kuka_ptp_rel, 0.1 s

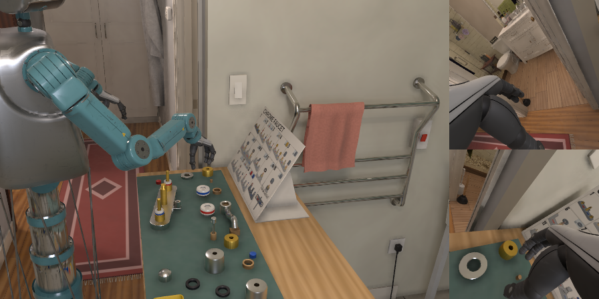R joints 35 11 -37 75 17 -62 22, 552 -97 85, -2 5 -100, 98 22 -1, 56, tips 15 11 125, 24 82 125, 6 82 125. L joints 49 79 -80 131 23 -62 83, 371 336 163, 0 0 -100, -98 -20 0, 96, tips 15 12 123, 21 -106 124, 4 -106 125. Torso joints 481. Base. Camera -210 -1383 780, 52 76 -39, 83 -55 2

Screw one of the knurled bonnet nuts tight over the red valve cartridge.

R: PTP_REL {A1 3.41, A2 -3.13, A3 -0.66, A4 -8.27, A5 0.77, A6 3.43, A7 -2.42}
R: GRIP(57.3)
